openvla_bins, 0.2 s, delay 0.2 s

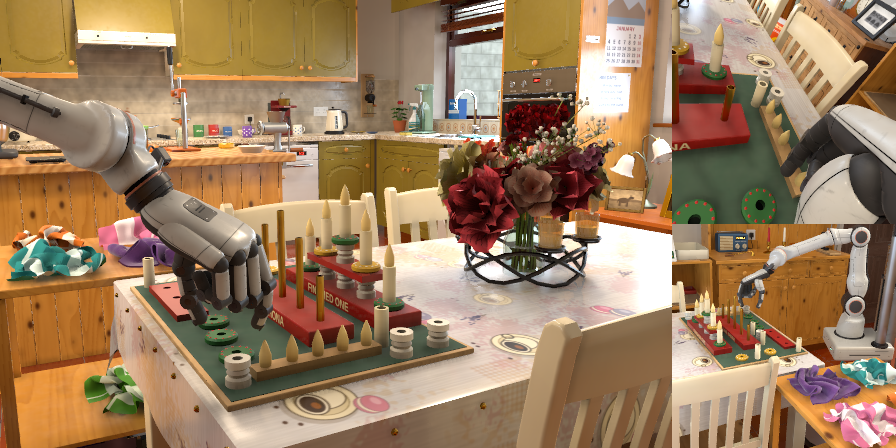R -152 128 896, 4 93 37, 98 4 -21, 42, tips 21 23 176, 22 110 178, 9 62 105, -14 57 94, -30 56 85. Camera 1136, -1 -98 -18

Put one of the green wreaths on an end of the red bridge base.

128 129 128 128 128 128 79 128 128 128 128 128 128 128 128 128 128 128 128 128 128 128
